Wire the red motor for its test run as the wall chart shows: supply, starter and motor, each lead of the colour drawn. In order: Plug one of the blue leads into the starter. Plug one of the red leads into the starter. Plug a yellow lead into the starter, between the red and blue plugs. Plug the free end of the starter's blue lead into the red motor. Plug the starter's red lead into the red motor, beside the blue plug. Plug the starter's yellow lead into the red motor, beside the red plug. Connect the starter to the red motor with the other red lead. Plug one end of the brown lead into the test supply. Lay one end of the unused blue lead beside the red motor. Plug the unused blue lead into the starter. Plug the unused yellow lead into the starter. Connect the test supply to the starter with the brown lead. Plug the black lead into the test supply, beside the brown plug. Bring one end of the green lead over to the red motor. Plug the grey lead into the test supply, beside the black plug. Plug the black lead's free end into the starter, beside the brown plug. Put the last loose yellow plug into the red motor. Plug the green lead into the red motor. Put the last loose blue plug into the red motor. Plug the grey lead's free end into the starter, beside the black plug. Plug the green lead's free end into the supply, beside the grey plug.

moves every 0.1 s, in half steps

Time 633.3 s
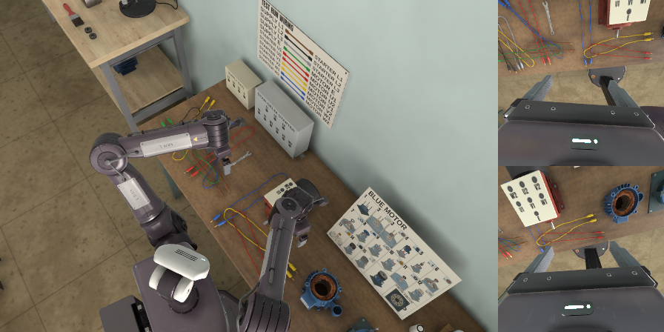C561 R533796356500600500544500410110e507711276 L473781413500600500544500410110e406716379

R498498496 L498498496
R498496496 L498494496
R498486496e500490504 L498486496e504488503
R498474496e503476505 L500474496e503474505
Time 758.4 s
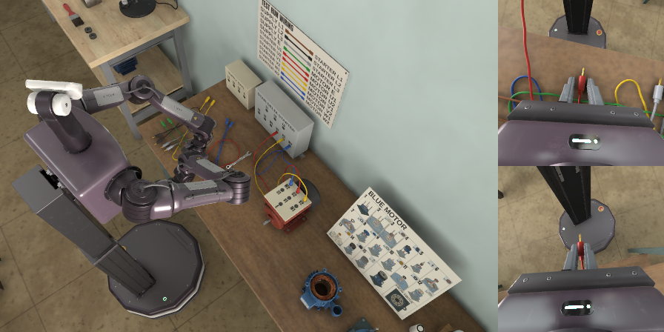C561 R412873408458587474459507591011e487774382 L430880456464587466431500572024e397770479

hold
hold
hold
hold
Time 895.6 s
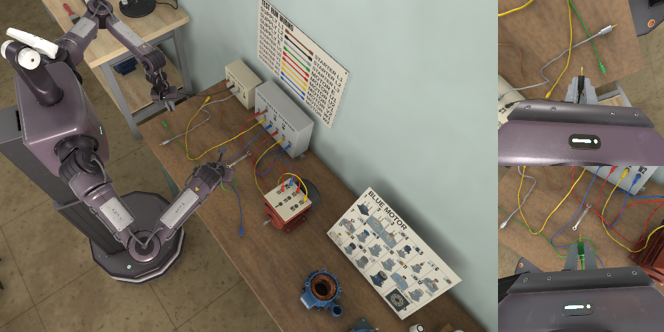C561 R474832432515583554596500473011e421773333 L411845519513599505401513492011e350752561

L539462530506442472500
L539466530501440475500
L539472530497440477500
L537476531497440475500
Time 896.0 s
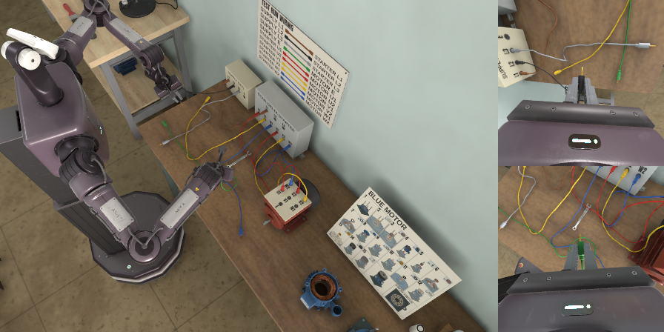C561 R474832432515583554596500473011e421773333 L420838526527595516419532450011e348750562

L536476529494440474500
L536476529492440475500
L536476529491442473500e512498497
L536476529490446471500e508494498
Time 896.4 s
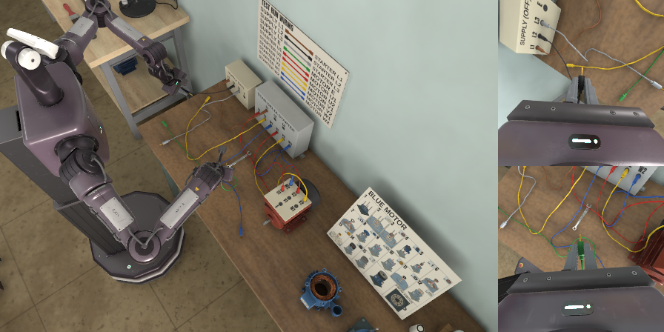C561 R474832432515583554596500473011e421773333 L429833532536590526458540419011e350750561

L531478527489452474500e505500497
Re501502502 L524482522491460478500
L517486516495472485500
L509492509497482490500
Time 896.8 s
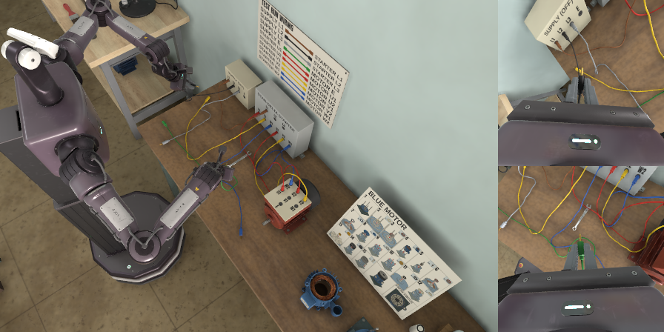C561 R474832432515583554596500473011e421772333 L435829537542585532491539408011e351749561

L504498503497492495500
hold
hold
L496498500
B500499499
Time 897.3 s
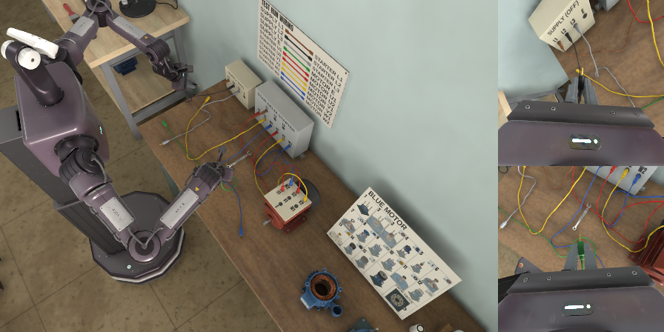C561 R474832432515583554596500473011e421773333 L436829538542584533495538408011e350750561

B503493489
B507481473
B510470456
R506504486503500501500 B512462445
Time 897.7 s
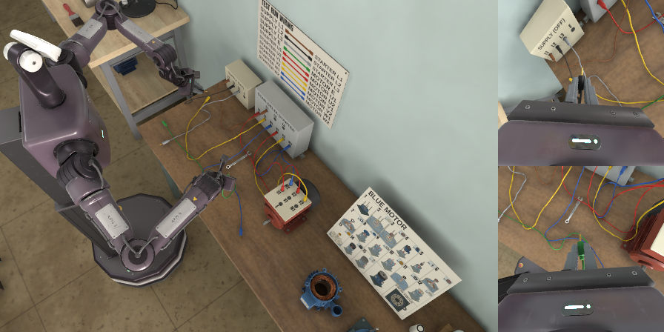C561 R478832417520583552594500465011e418773321 L448829525545584529488537408011e366750554

B513459441
L497496495 B512461446
B509470457
B506483474
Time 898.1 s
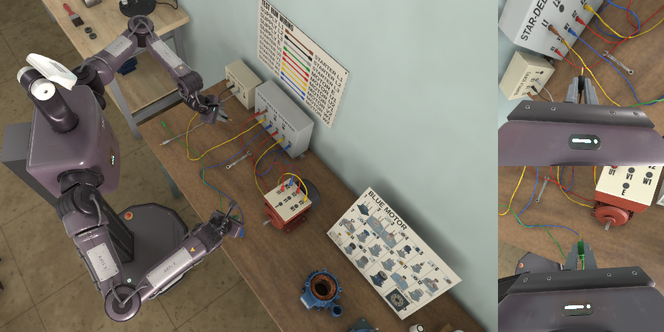C561 R486833376527582550587501451011e409772295 L474829488549584522473539412011e396750533

hold
hold
hold
hold
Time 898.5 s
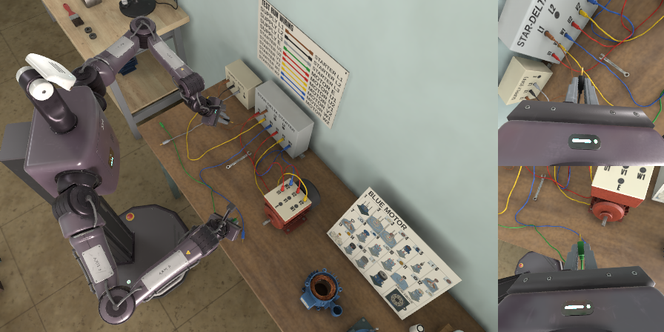C561 R485832377529583548586500449011e409773293 L474829489549584521472538412011e398750532

hold
hold
hold
hold
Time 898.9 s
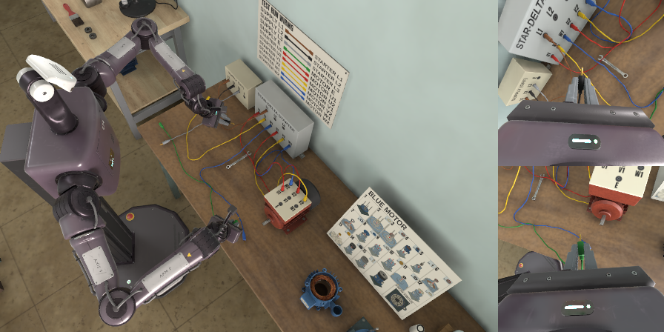C561 R485833374528582549586501449011e408773293 L475829487549584521472538412011e399750531

hold
hold
hold
hold
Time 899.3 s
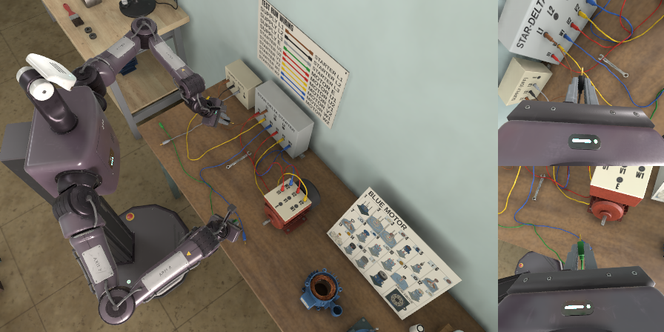C561 R485832375528583549586500449011e409773293 L475829487549584521472538412011e399750531

L509500500497492499500
L522502500492482497500
L541504502486470494500
L558504505481458489500
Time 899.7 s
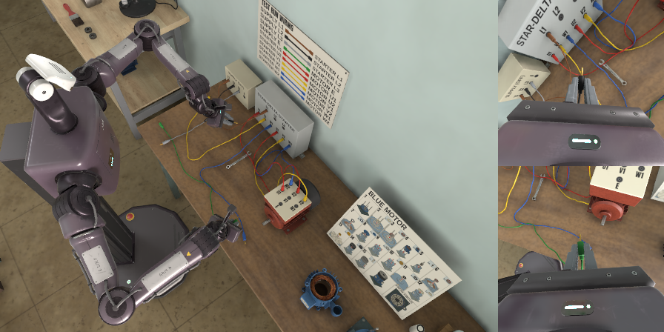C561 R485832375529582549586500449011e409773293 L481830488548585522485533407011e403751529

L570506506480450487500
L573508504479448488500
L573510504479448488500e550516453
L570516506479448488500e549514449
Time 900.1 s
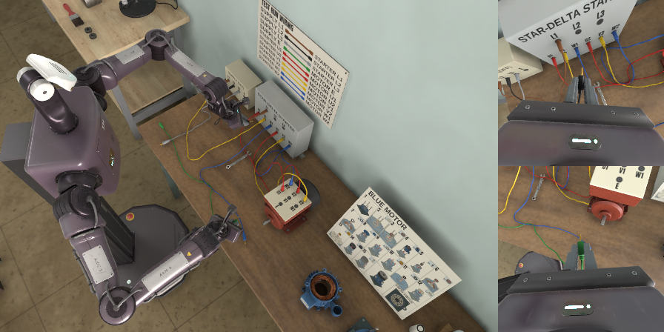C561 R485833375528583549586500449011e409773293 L497832489546585527526517405011e413755520

L563524507481452489500
L555534508485460492500
L546540511488472495500
L537538513492482493500
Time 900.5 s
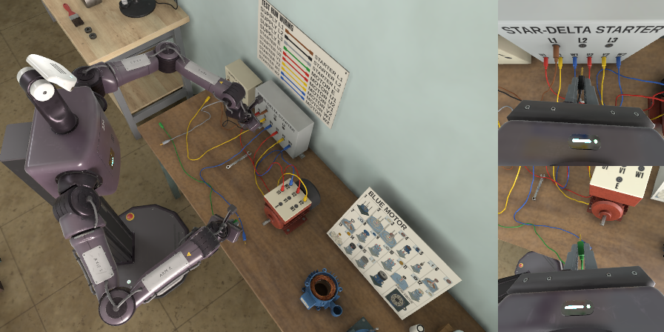C561 R485832375528582549586500449011e408773293 L509838490542586531553505415011e421760509

L524526513496488493500
L512516510499494494500
L504506505
hold
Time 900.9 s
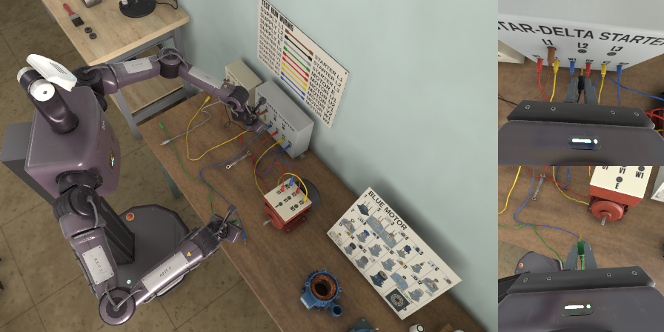C561 R485832375528582549586500449011e408772293 L515844492543585532559500420011e422762507

hold
hold
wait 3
L501498506
L505498511498498501500
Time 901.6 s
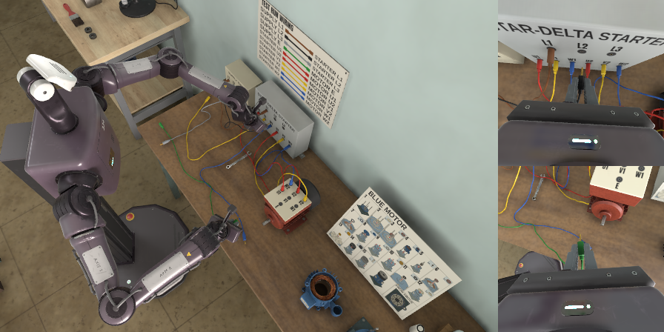C561 R485832375528582549586500449011e408772293 L515844492543585532559500419011e422763507

L512498516
L516498519
L517498516
L514496515
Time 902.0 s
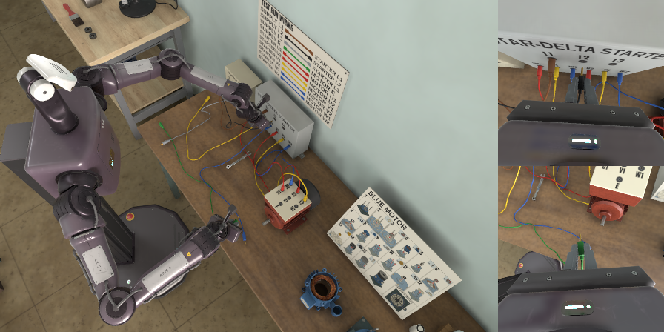C561 R485832375528582549586500449011e408772293 L519844496542585531560500420011e424763504

L511496513
L510498511
L509498509
L504498507
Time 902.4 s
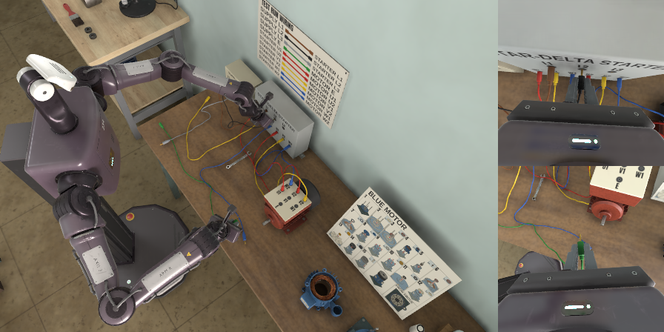C561 R485832375529582549586500449011e408772293 L522844498542585531560500420011e425763502

L503500505
hold
hold
L510500511
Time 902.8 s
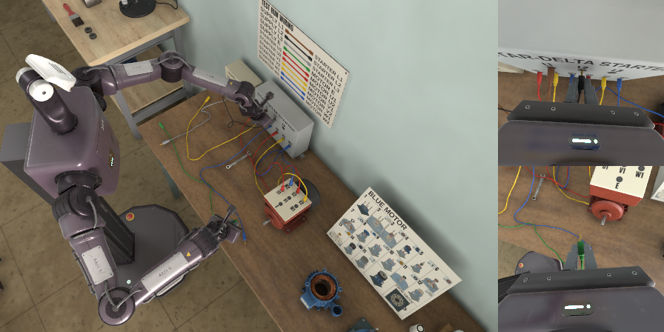C561 R485832375528582549586500449011e409773293 L522844498542585531560500420011e425763502

L518498518
L518500518
L524500522
L519500520
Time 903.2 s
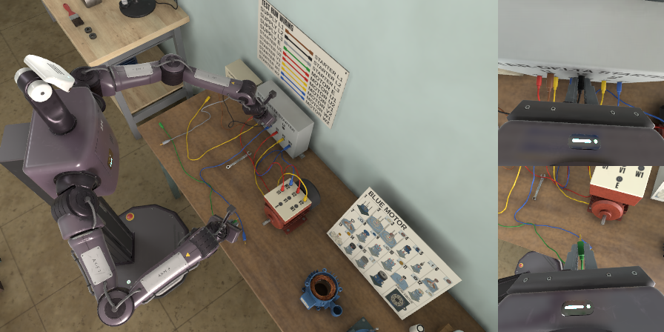C561 R485832375529582549586500449011e409773293 L524844500541586531560501420011e427763498

L518500518
hold
hold
L511500513
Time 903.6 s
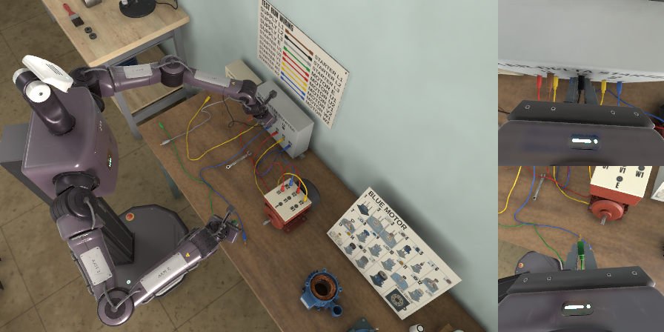C561 R485832375529582549586500449011e409773293 L524844500540586530560501420011e427763497

L504500509
L500500504
L494500501
hold
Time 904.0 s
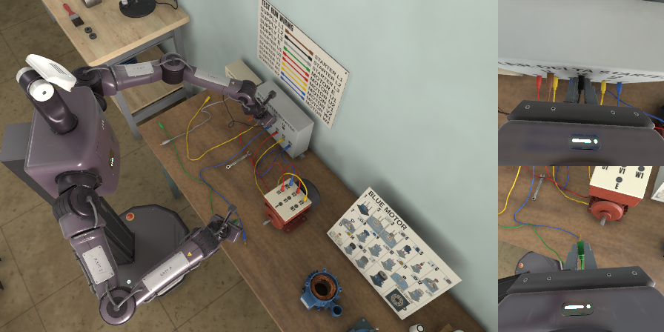C561 R486833375528583549586500449011e409773293 L524844500542585531560500420011e426763500

L494498501
Le504496494
hold
hold
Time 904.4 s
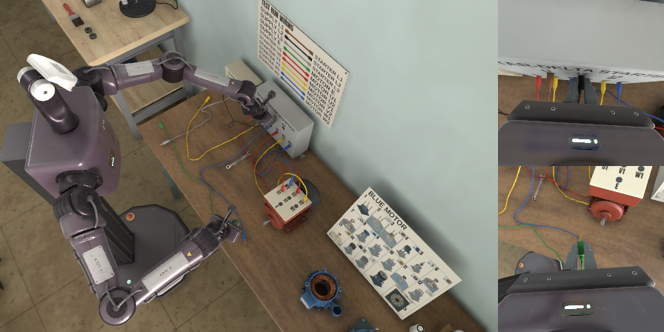C561 R485832375528582549586500449011e408772293 L524844500542585531560500420011e426762501

L494498501500500500512
hold
hold
hold
hold
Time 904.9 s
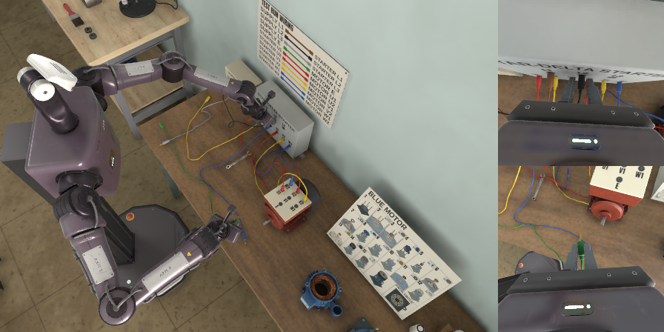C561 R485832375528582549586500449011e408772293 L524844500542585531560500420023e425762501

hold
hold
L494494496
L488488493
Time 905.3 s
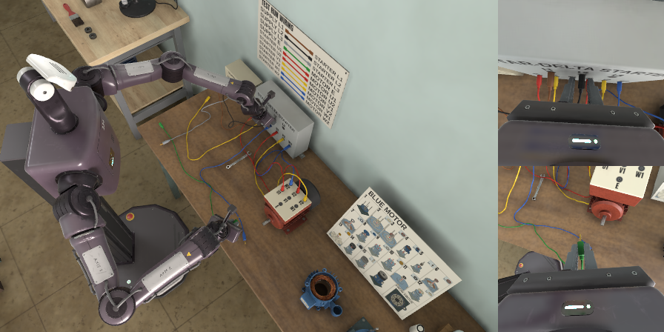C561 R485833375528582549586500449011e408772293 L523844499542585531560500420023e425762501

L480476490
L471470490
L462468499502498499500
L453468512505494496500
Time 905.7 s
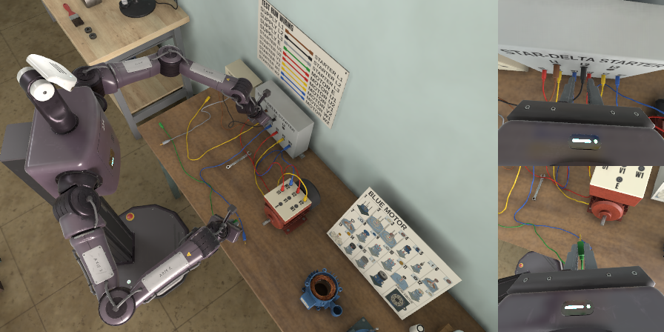C561 R485832375528582549586500449011e408772293 L518838498543585532560500420023e422760508

L446474535506492495500
L439486557506490495500e459492553
L430500570505486493500e451494555
L423512575505484493500e446500553
